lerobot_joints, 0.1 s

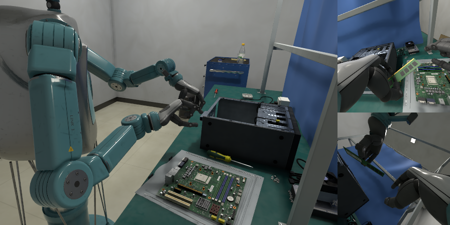R joints -2 32 -35 125 99 55 -106, 469 -233 225, 86 -34 -37, 43 14 89, 19, tips 15 23 125, 15 70 126, 6 44 74. L joints 56 3 -52 87 37 -67 43, 519 -116 199, -14 -41 -90, -92 40 -4, 15, tips 17 -26 106, 17 -67 108, 6 -45 63. Torso joints 313. Camera 93 -790 495, 40 84 -36, 91 -42 3
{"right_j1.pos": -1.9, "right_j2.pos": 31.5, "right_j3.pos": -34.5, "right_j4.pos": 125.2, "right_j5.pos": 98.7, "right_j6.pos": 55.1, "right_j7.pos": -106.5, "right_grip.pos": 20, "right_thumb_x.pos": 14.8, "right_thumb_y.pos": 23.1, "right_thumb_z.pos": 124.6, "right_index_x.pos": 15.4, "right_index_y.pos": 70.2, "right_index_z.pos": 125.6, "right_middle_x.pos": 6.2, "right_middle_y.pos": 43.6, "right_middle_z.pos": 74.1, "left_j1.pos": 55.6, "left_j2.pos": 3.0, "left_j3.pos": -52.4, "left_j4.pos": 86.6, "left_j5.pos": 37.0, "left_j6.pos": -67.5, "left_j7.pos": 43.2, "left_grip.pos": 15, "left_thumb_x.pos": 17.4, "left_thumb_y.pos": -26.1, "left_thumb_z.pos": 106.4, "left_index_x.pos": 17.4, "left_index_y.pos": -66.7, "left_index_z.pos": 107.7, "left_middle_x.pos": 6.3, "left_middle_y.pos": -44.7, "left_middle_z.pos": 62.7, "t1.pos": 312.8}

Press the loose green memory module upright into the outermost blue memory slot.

{"right_j1.pos": -1.7, "right_j2.pos": 34.7, "right_j3.pos": -37.3, "right_j4.pos": 123.0, "right_j5.pos": 85.7, "right_j6.pos": 54.2, "right_j7.pos": -97.9, "right_grip.pos": 20, "right_thumb_x.pos": 14.8, "right_thumb_y.pos": 22.8, "right_thumb_z.pos": 124.6, "right_index_x.pos": 15.1, "right_index_y.pos": 70.8, "right_index_z.pos": 125.9, "right_middle_x.pos": 6.1, "right_middle_y.pos": 43.8, "right_middle_z.pos": 73.3, "left_j1.pos": 56.8, "left_j2.pos": 0.2, "left_j3.pos": -53.4, "left_j4.pos": 85.2, "left_j5.pos": 34.3, "left_j6.pos": -67.2, "left_j7.pos": 47.8, "left_grip.pos": 0, "left_thumb_x.pos": 17.1, "left_thumb_y.pos": -29.0, "left_thumb_z.pos": 104.5, "left_index_x.pos": 18.4, "left_index_y.pos": -59.9, "left_index_z.pos": 105.1, "left_middle_x.pos": 6.3, "left_middle_y.pos": -44.8, "left_middle_z.pos": 62.7, "t1.pos": 312.3}
